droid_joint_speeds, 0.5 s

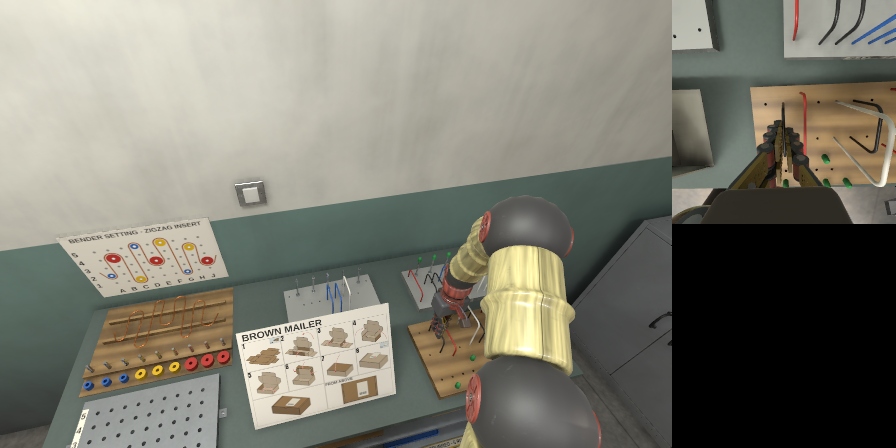R joints 32 26 39 88 0 27 -32, 494 -290 958, -1 0 -100, -1 -100 0, 3. Torso joints 399. Base. Camera 60 166 1898, 72 -19 -67, -25 -97 0

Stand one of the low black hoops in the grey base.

[-0.01, -0.14, -0.05, 0.07, 0.00, 0.12, 0.01, 1.00, 0.000, 0.000, 0.000, 0.000]
